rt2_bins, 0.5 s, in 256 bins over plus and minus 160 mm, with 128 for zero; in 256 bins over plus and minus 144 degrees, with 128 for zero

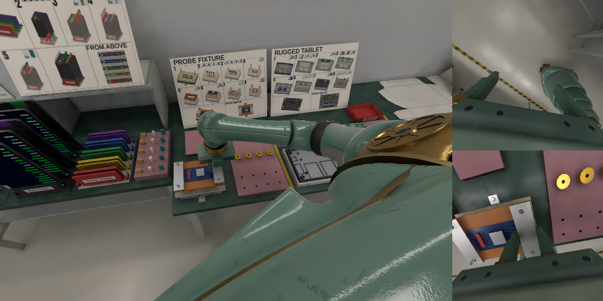R 394 -227 72, 1 0 -100, -48 -88 0, 33. L 322 470 199, 0 0 -100, 0 -100 0, 110. Base. Head -38 53. Camera 112 -45 625, 47 -37 -80, -62 -79 0

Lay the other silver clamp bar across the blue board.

0 128 128 120 128 128 128 201 128 128 128 128 128 128 0 128 128 128 128 128
